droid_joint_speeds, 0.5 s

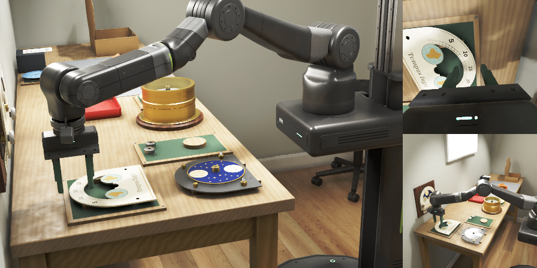R joints -25 79 18 0 83 -65, 781 267 39, 0 0 -100, 100 1 0, 52. Torso joints 503. Base. Camera 803 1441 564, -23 -91 -35, -96 26 -4

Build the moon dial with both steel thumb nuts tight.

[0.00, 0.02, -0.01, 0.00, -0.01, 0.00, 0.89, 0.000, 0.000, 0.000, 0.000]
